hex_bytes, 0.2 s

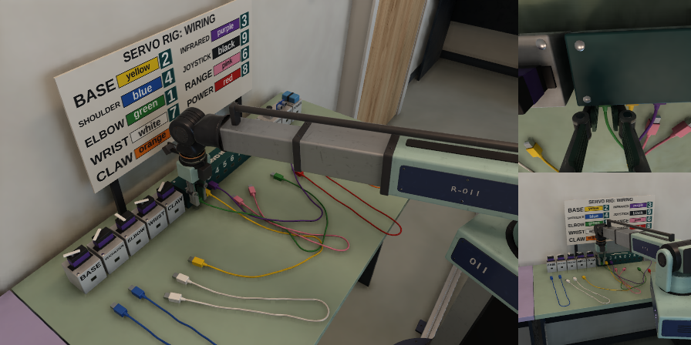R -159 769 792, 0 100 0, 59 0 81, 15. Base. Camera 1608, 0 65 76, 100 -1 0

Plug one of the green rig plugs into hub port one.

800800800800800800FFF800800800
